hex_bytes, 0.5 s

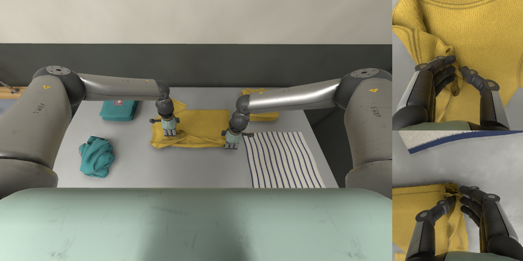R 182 721 328, 1 100 0, -3 0 -100, 10, tips 0 -17 146, 23 12 146, 0 11 146, -23 12 146. L -138 716 401, 0 100 0, 2 0 100, 10, tips 0 15 145, 23 -12 146, 0 -12 146, -23 -12 147. Base. Head 0 60. Camera 1549, 0 87 49, 100 0 0

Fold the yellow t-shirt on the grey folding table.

7F87047FB800800800D8E8007F37F88008217FF8008187F98008177FE8178F67FE800800800D798008268058007E38008007C98018007D8800800800800800800
